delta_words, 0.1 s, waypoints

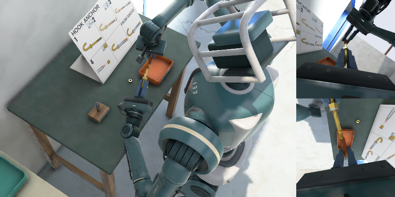R 71 1014 828, 8 96 28, -97 1 25, 13. L 43 1055 714, 24 -28 93, 86 -38 -34, 9. Base. Camera 2043, 5 85 52, 100 -6 0

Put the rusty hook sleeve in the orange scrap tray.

R right 5 up 5 away 11 tipaway 0 close 13 L down 1 away 1 tipaway 0 close 9 B500501500
